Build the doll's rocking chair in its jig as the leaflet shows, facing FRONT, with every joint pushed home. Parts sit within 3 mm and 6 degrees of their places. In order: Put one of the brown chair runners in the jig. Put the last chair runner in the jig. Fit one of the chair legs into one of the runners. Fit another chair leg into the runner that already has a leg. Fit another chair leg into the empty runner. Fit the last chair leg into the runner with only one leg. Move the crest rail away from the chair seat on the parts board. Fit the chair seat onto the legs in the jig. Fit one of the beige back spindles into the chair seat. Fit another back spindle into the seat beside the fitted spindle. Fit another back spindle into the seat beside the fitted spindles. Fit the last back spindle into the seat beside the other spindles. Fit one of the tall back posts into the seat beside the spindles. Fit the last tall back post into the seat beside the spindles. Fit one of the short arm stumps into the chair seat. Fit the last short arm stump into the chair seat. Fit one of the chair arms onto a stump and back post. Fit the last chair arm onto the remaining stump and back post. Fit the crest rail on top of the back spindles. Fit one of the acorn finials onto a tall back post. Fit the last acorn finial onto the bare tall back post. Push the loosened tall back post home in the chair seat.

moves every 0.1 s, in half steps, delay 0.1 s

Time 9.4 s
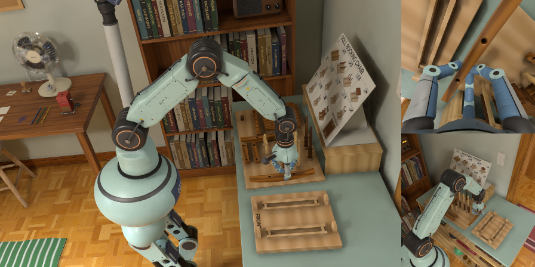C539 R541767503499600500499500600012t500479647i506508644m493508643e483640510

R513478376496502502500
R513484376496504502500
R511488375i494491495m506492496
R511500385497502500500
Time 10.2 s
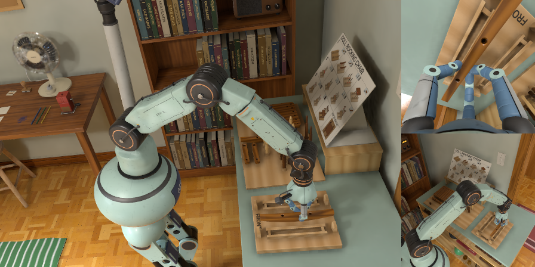C539 R545766455497600497502503600011t500479647i506508644m493508644e484648485

R502526491
R500514500
hold
R502500501
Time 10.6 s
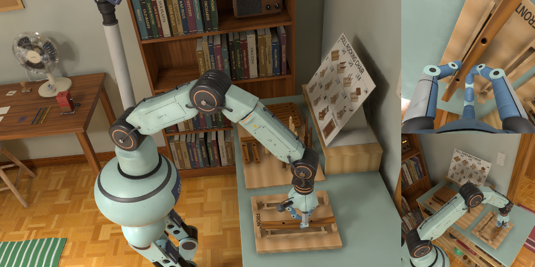C539 R545770453497600497502503600011t500479647i506508644m493508644e485652483

hold
R500502500
R496508502496500499500
R494516505493500499500
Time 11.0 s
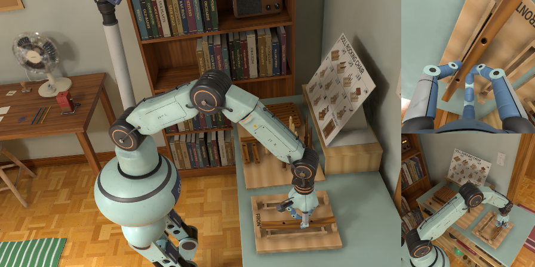C539 R546771453497600496502504600011t500479647i506508644m493508644e486652483

R496520505494500501500
R498522503497500500500
R499520502
R500516500
